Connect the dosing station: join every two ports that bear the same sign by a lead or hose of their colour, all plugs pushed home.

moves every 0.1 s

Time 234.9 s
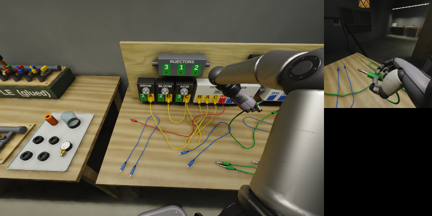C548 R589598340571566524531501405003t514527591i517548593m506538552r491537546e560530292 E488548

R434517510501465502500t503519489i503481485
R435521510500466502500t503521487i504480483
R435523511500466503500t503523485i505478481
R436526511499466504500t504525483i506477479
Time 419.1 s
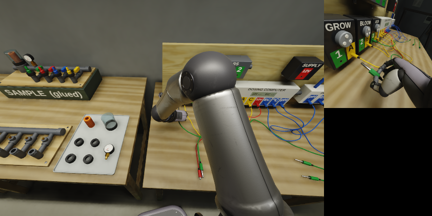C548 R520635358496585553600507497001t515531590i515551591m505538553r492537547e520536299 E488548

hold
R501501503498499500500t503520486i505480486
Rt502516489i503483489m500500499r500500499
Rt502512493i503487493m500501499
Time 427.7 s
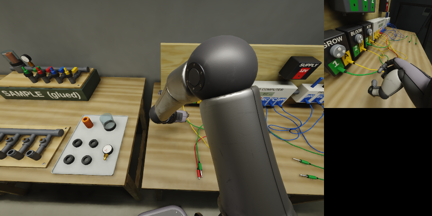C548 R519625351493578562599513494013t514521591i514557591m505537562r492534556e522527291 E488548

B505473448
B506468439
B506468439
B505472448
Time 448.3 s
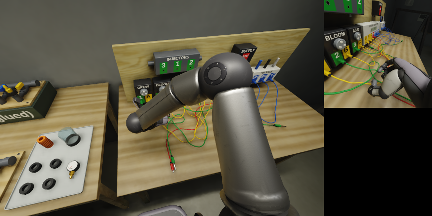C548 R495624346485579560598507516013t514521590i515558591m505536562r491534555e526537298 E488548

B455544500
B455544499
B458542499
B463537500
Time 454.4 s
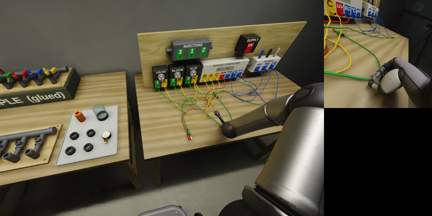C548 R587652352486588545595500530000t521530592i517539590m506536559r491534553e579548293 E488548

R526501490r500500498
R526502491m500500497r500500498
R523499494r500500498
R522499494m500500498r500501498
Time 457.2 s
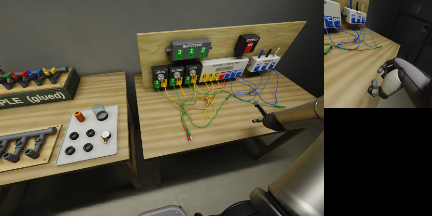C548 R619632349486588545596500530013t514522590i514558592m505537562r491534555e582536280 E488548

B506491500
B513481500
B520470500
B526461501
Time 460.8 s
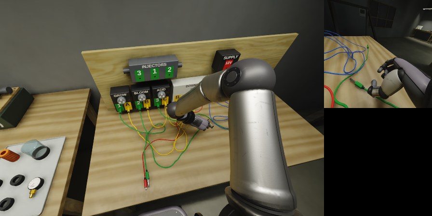C548 R551634345542578547575500434015t514521590i514559592m505537562r491534555e543542304 E488548

R496525506
R501513503
hold
hold
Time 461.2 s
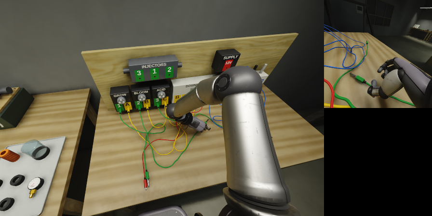C548 R550639346541579546574500432015t514521590i514559592m505537562r491534555e541547307 E488548

hold
R507506508
R513512515500501500500
R518518519
R517519518499501499500
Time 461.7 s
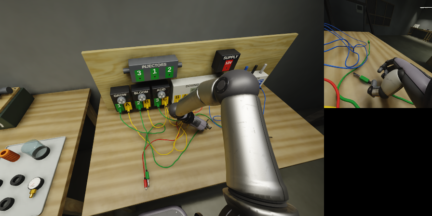C548 R554643350542579545573500432015t514521590i514559592m505537562r491534555e542551309 E488548

R513519513500501499500
R507518508
R503516504
R501513501
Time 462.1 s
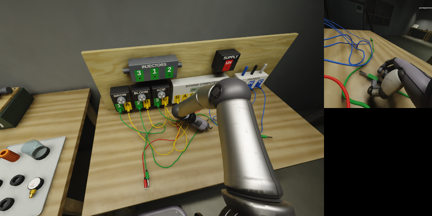C548 R557649354543579544573499431015t514521590i514559592m505537562r491534555e542558311 E488548

R500509500
hold
hold
R499499499t500504500i500495500
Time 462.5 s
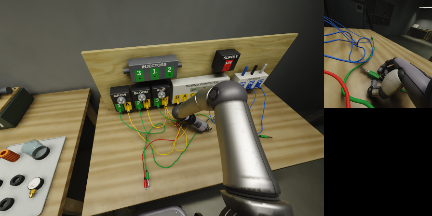C548 R558652354543579545573500431015t514521590i514559592m505537562r491534555e542560312 E488548

Rt500505500
Ri500495500
Ri501494500
Ri501494500
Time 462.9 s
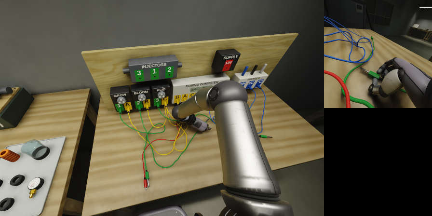C548 R558652354543579545573500431007t514525590i515553592m505537562r491534555e542560312 E488548

Rt500502500i501494499
Rt500502500i500494499
Rt500501499i500497498
Rt501505497i501494496m500500498r500500498
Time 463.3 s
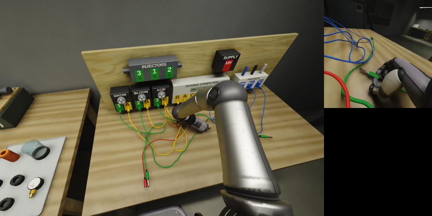C548 R558652354543579545573500431004t514526591i515548592m505537562r491534555e542560312 E488548

Rt501510495i502490494m500500497
Ri502490495r500500497
Rm500500497
Rr500500498
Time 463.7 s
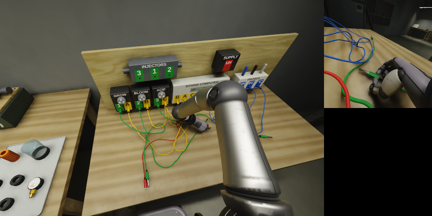C548 R558652354543579545573500431003t514526590i516548592m505537559r491534552e542560312 E488548

R499497499m500500497r500500498
R499495499t501507497i501493496r500500498
R499493499t501504499i501495498m500500498r500500498
R499492499m500500498r500501498
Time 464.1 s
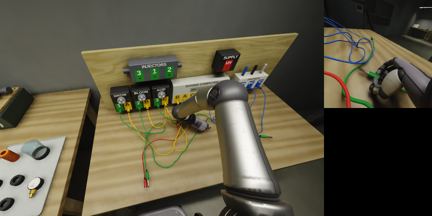C548 R558651354543579545573500431003t514526590i516548592m505537556r491534550e542559311 E488548

Rm500500498r500501498
Ri500495497
hold
Rt501505498m500501499r500501499
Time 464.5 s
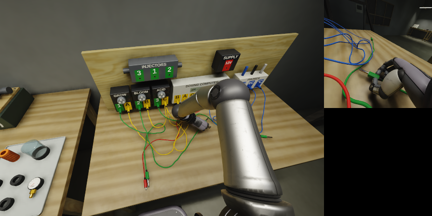C548 R557649354543579545573500431004t514526591i515547592m505537554r491535548e542558311 E488548

hold
Ri501494497r500501499
Rt500506498
Rt500506497
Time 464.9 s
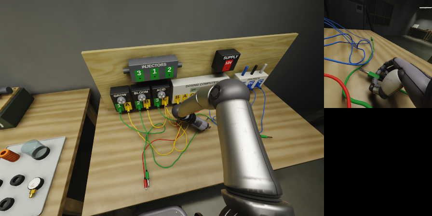C548 R558649354543579545573500431004t514526590i515547592m505538553r491536547e542558311 E488548

hold
R499499498
Rt501507497i501493496
hold
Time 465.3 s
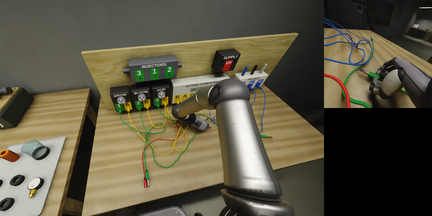C548 R557650354543579545573500431004t514526590i515547592m505538553r491536547e542558311 E488548

hold
R500489499t501509496i502491495
R500478499t502515493i503486491r500500501
R499467499502500498500t503519489i504482487
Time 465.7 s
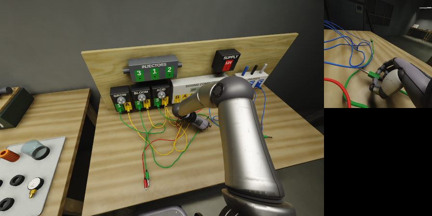C548 R558645354543579545573500431003t514527590i516547592m505538553r491536547e543556310 E488548

R499460498504500496500
R497451498507500493500t503520489i504481486r500500499
R495443498508499492500t502516492i503484490m500500499
R487439497506496493500t501512494i502488492
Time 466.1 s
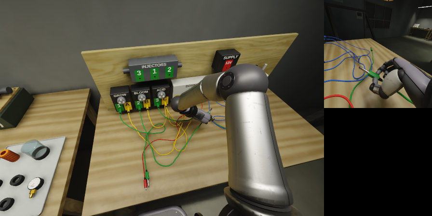C548 R557632353547573550573500432003t514527590i516547592m505538553r491536547e543545306 E488548

R479438495503493496500
R468441492498489499500
R460444489495485502500
R455448486494480503500
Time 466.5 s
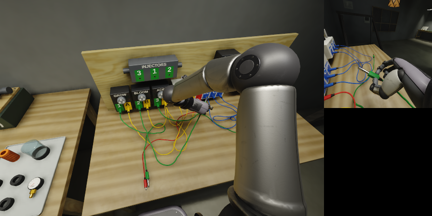C548 R546609351541573555582498442003t514527591i517547592m505538552r491536547e542532298 E488548

R453451485495475504500
R454455483496472504500t503515492i501486490
R456459483497469505500t503518490i502484488
R460464483498467505500t504520488i503482486
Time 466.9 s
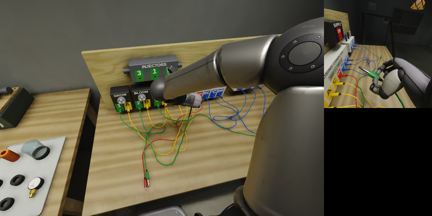C548 R532596347521576561595500468003t514527590i516547592m505538552r491536547e544521287 E488548

R464468486498467505500t504522486i504480484
R469473493497468505500t504521487i505480485
R472479503496471504500t503517491i504484489
R477491521493478503500t503513494i503487492
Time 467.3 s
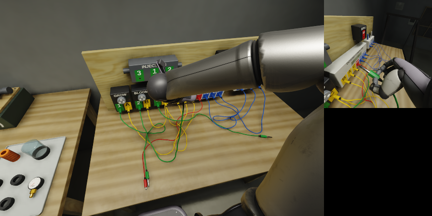C548 R519586345490579560599506508003t514527590i515547592m505538552r491536547e552516278 E488548

R482501536491487501500t502512494i503488492
R486509544491494500500
R489511542492498499500t501515492i503486490
R493508528494499499500t502517490i504484488
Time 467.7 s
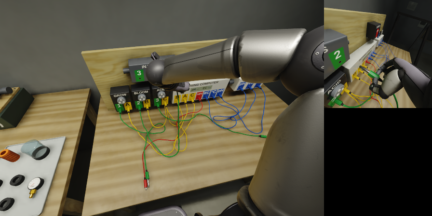C548 R514589358486585550599507516003t514527590i515547592m505538552r491536547e550521285 E488548

R497503513t502520489i504482486
Rt503521488i505481485
hold
R500499499501500500500t503519489i504482486
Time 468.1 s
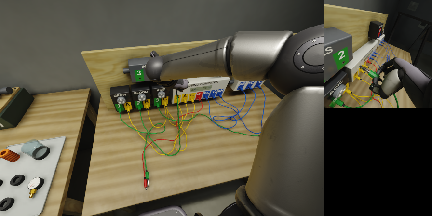C548 R514590360486586549598507516003t514527590i515547592m505538552r491536547e548523288 E488548

Rt502514493i503486491r500501499
Rt502512494i503488492
R499499499t501512494
Rr500500501
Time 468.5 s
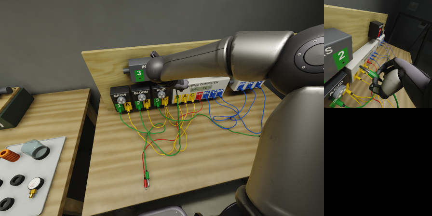C548 R514590360486586549598507516003t515527590i515547592m505538552r491537546e548523288 E488548

hold
R498500502498500500500
R497502511491497498500
R495504520486495497500
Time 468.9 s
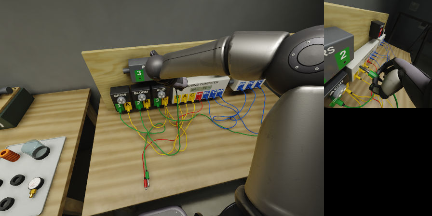C548 R513590362486589544598507517003t514527590i515547592m505538552r491537547e548523289 E488548

R493506528487495497500
R493505527491497499500t501513494i503487492
R495503518t502515492i504485490
R497500508t502518490i504483487r500499500
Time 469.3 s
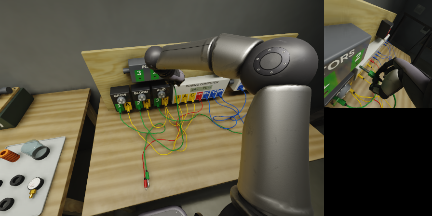C548 R512592369486593534598507520003t514527590i515547592m505538552r491537547e543529295 E488548

hold
hold
hold
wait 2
R499499501501500499500
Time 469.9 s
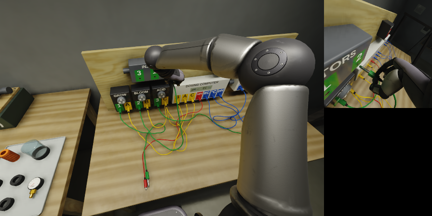C548 R512592370486593534598507520003t514527590i515547592m505538552r491536547e543529296 E488548

R499499503
R499499505
R498499505
R498499505
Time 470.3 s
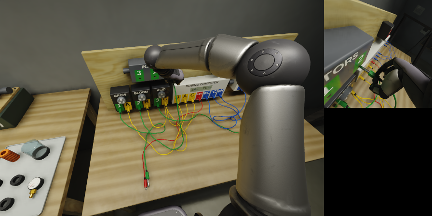C548 R512592371487593535598506520003t514527590i515547592m505538552r491536547e542530296 E488548

R498499504
hold
R499499501
hold
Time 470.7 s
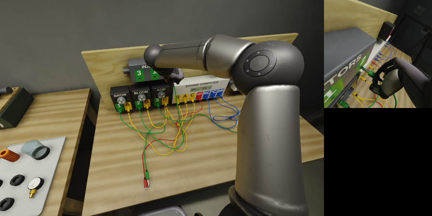C548 R511592373487593535598506520003t514527590i515547592m505538552r491536547e541531297 E488548

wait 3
R499499499
R499499500
R498499502
R498499504
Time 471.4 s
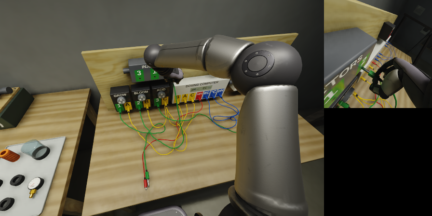C548 R511592373487593535598506520003t514527590i515547592m505538552r491536547e541531297 E488548

R497499506
R497499506
R496499507t502519489i504481486
R496500508t503521487i505480483
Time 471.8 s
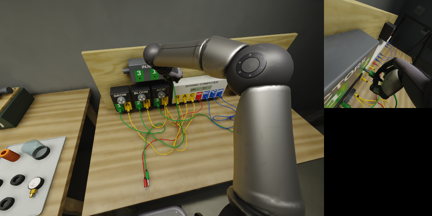C548 R510592375487593535598506520003t513527590i515547592m505538552r491536547e539532299 E488548

R495500509t504523485i505478481
R495501509t505524485i506477480
R494500508
R493499509501500500500
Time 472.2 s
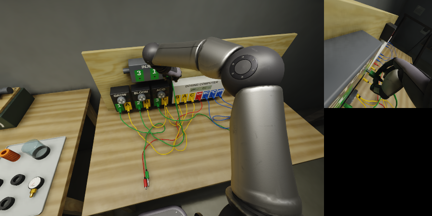C548 R509592378487593535598506519002t513528590i515547593m505538552r491536547e538534301 E488548

R494499512
R495499513
R495500514
R495501515
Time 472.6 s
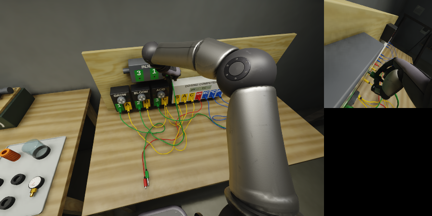C548 R509592380487593536598506519002t511528590i515548593m505538552r491536547e536535302 E488548

R494502515
R494502512
R493501510
hold
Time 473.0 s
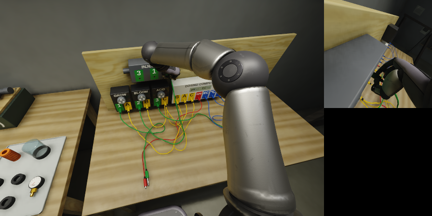C548 R508592382487593536598506519002t510528590i515548593m505538552r491536547e534537304 E488548

R494500510
R495499510
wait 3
R496499506
R498499503t506518490i504481486
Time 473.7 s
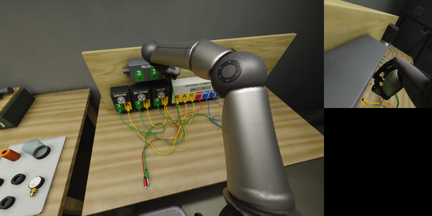C548 R508592382487593535598506519002t509528590i515548593m505538552r491536547e534537303 E488548

R499499500t502507497i501492496
R500499497t500499500i500501500
Rt500498500i500502500
R500499497t500496500i500503500
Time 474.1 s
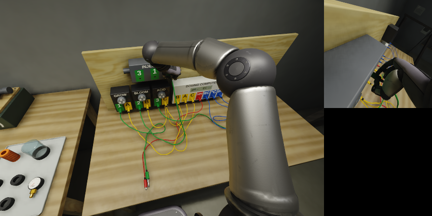C548 R509592380487592536598507519004t509527590i515550594m505538552r491536547e537535301 E488548

R500491492t500496500i500503500
R502482485501500500500t502492501i499509498m500499504r500499504
R505479472505500501500t503496500i499507498m500498506r500498505
R508483459509501502500t504499501i500504499m500499507r500498506
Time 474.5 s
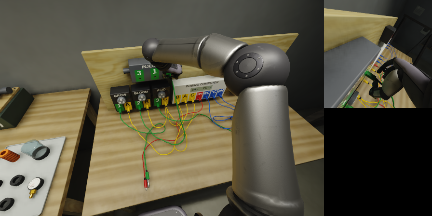C548 R510588376487592537598506520015t511520590i514558592m505537556r491535550e540531297 E488548

R511488444514501503500m500500505r500499504
R512491435516501503500t502501500i500499500m500500504r500500503e533465454
R512493437516501503500
R510495446514501503500
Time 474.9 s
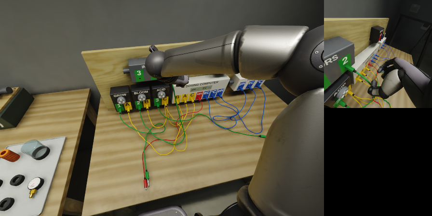C548 R514584358484583553598506520013t514521590i514558592m505536561r491534555e550520284 E488548

R506497465509501502500r500500501
R503499483
R500500495
hold
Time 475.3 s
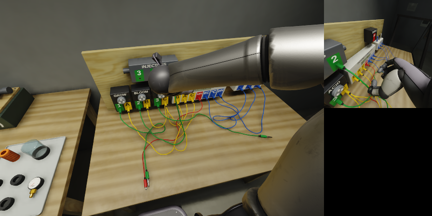C548 R516583349483578560598507520013t514521590i514558592m505536562r491534555e554517278 E488548

hold
hold
B500504500
B499516500
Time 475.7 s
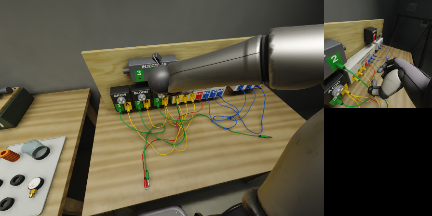C548 R516583349483579559598507520013t514521590i514558592m505536562r491534555e553517278 E488548

B499533500
B499547499
B499554499
B499553499
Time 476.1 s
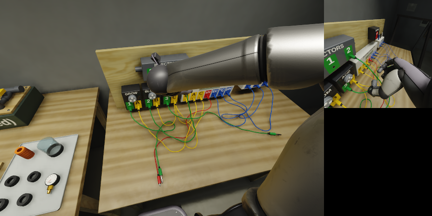C548 R515583349483579559598506520013t514521590i514558592m505536562r491534555e554517278 E488548

B499545500
B499531500
B499514500
hold
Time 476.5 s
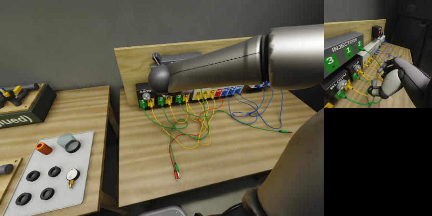C548 R516583349483579559598506519013t514521590i514558592m505536562r491534555e556517278 E488548

hold
hold
hold
hold
